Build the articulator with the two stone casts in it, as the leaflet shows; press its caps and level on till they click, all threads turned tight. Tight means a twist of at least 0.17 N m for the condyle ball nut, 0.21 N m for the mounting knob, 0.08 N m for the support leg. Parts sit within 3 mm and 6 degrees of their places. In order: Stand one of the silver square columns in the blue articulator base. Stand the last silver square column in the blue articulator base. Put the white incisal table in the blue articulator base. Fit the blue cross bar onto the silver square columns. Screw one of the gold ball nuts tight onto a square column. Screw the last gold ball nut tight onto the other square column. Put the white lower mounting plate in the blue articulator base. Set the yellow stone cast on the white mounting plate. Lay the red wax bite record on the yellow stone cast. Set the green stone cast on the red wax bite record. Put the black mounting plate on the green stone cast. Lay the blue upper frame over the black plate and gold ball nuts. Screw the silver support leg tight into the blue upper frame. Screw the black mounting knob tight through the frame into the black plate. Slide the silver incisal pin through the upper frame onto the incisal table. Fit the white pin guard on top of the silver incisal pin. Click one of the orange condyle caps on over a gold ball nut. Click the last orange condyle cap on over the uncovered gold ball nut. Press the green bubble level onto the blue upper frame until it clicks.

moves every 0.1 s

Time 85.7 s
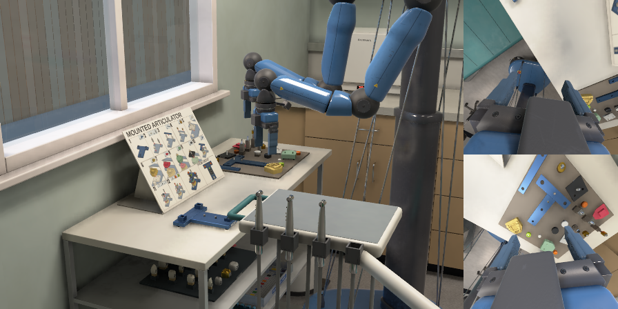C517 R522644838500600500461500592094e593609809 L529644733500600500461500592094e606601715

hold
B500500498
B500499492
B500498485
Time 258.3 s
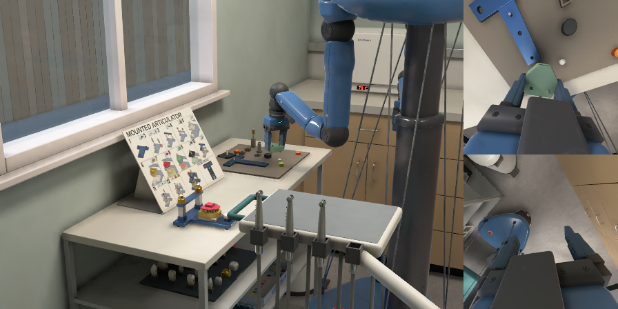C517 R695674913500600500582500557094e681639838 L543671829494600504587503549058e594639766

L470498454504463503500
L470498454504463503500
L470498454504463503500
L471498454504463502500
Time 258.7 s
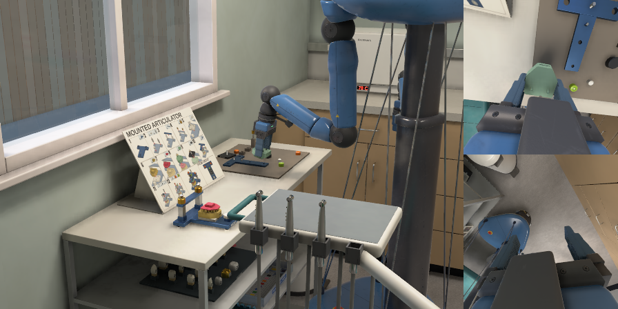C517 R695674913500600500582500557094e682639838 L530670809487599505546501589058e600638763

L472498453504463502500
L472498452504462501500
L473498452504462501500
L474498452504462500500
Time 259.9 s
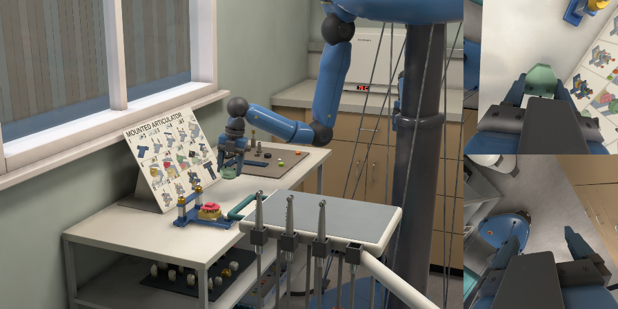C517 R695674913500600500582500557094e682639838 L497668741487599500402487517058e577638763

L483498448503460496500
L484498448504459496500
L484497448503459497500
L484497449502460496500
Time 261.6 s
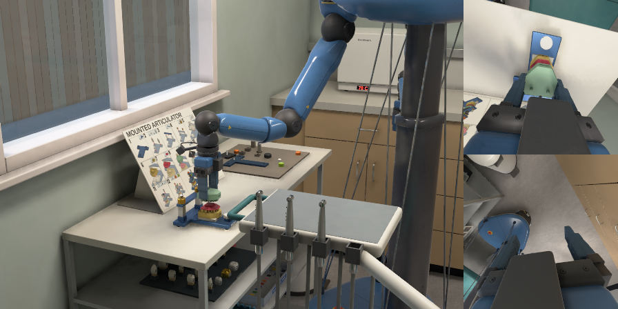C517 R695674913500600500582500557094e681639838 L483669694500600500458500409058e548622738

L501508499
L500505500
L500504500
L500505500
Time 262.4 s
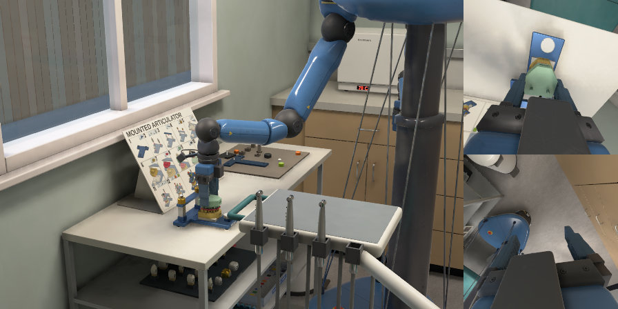C517 R695674913500600500582500557094e681638838 L483675693500600500460500408058e549622738

L500501500
hold
L500501500500500500516
hold
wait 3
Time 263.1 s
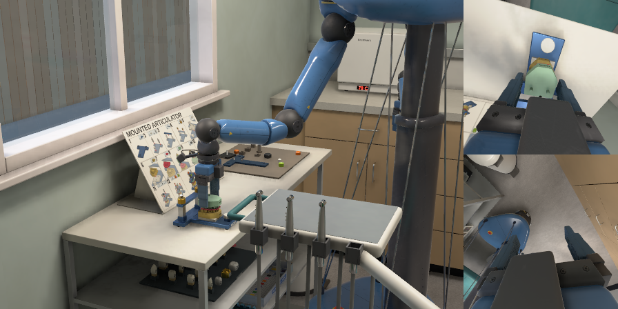C517 R695674913500600500582500557094e681639838 L483675694500600500460500408070e549622739

hold
L500498500
L500491500
L500481501
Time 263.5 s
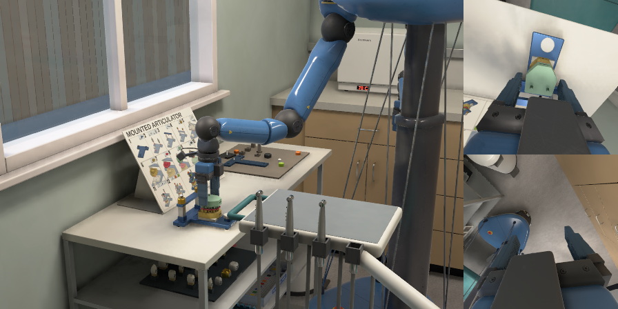C517 R695674913500600500582500557094e681639838 L483672694500600500460500408074e549622738

L501470507500504501500
L503463516499509501500
L507473532499518502500
L509487546499527503500
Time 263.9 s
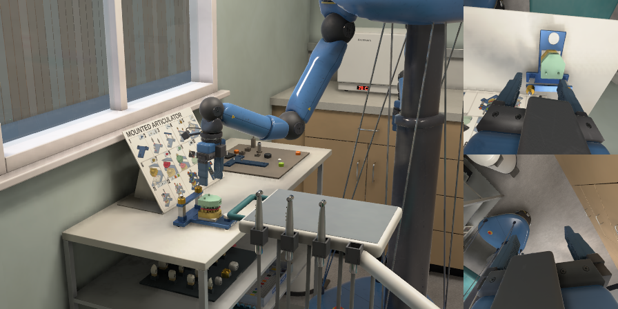C517 R695674913500600500582500557094e681639838 L485660704497600499442497418074e551625742

L511499552499530504500
L511505554498531504500
L511508554498531503500
L510509553498531503500
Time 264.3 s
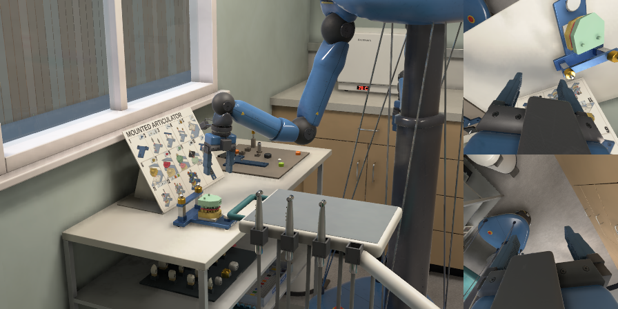C517 R695674913500600500582500557094e681639838 L490661728490599499412491454074e562633755

L510509553497530504500
L509508554497530504500
L509507554497531502500
L508507554497531502500
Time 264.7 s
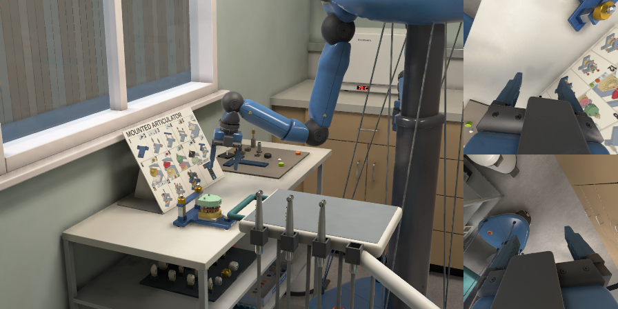C517 R695674913500600500582500557094e681639838 L494665752485599499401485500074e574637764

L507508554497530502500
L506508554497530501500
L505508554497530501500
L504508554497531501500
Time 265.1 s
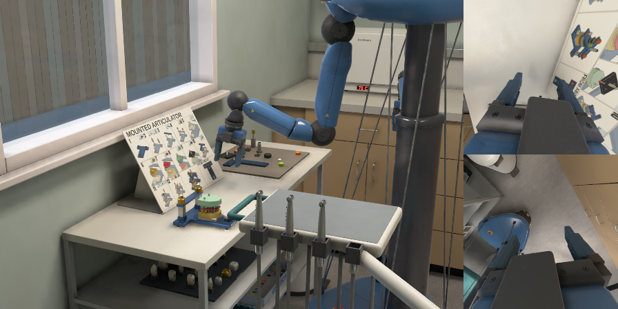C517 R695674913500600500582500557094e681639838 L497668776482598501412484545074e581638769

L503508554497531500500
L503508555496530499500
L501507555496530499500
L500507555497530499500
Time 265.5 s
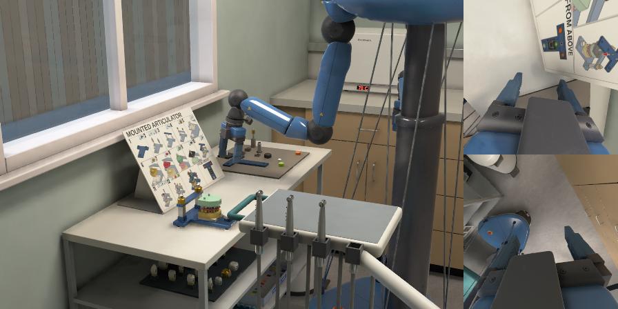C517 R695674913500600500582500557094e681639838 L498672800484599502443489581074e579638772

L500508555497530498500
L499508554497530498500
L498507554497530497500
L497507555497530497500
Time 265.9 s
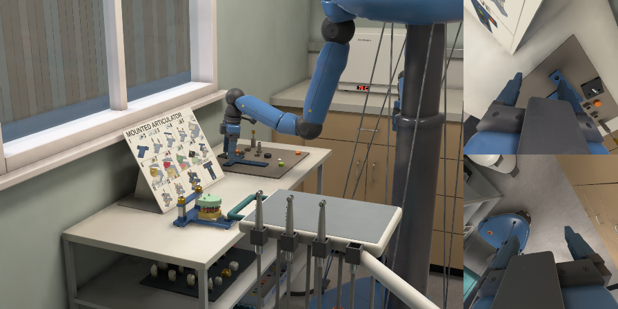C517 R695674913500600500582500557094e681639838 L498675824489599503485496599074e571636780

L497507555497530497500
L497507554497530496500
L497506553498530496500
L497506552499529497500
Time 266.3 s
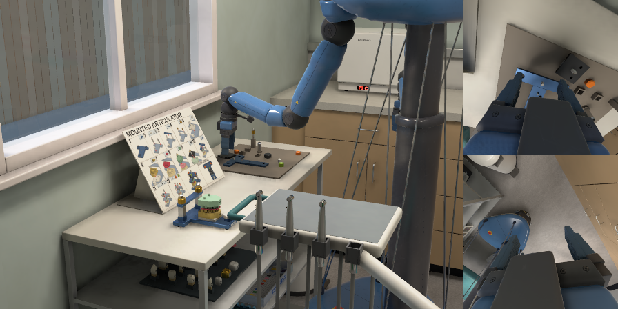C517 R695674913500600500582500557094e681639838 L496679848496600501531500595074e560629794

L497505545499526497500
L497504537499521497500
L498503527499515498500
L499501517500510499500
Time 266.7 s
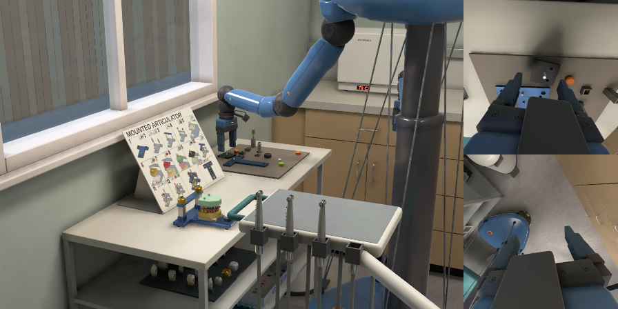C517 R695674913500600500582500557094e681639838 L496681863500600499557500582074e553621806

L499500509501505500500
L499500505501502500500
L500500501500501500500
hold
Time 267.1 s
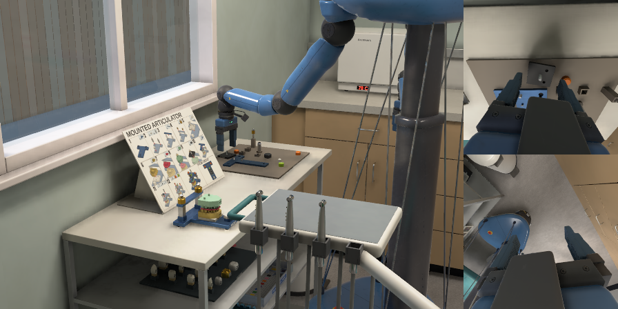C517 R695674913500600500582500557094e681639838 L495681865500600500560500580074e552619808

hold
L500505500
L500511499
L500514499
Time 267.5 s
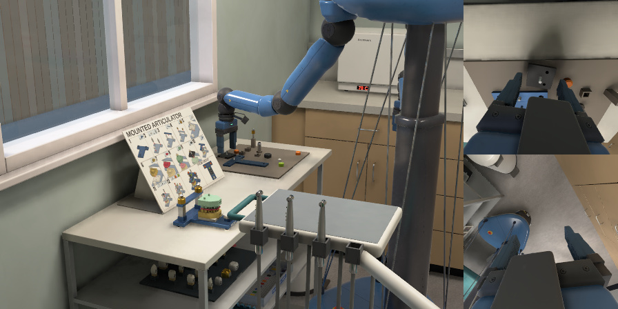C517 R695674913500600500582500557094e681639838 L495684865500600500560500580074e552619808

L500515499
L500512500
L500508500
hold
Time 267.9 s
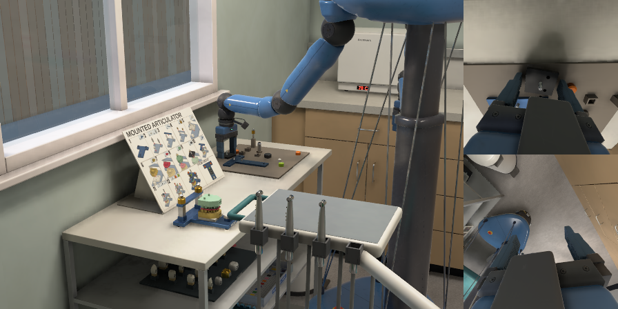C517 R695674913500600500582500557094e681639838 L495689865500600500560500580074e551619809

L500501500
L500500500500500500480
hold
hold
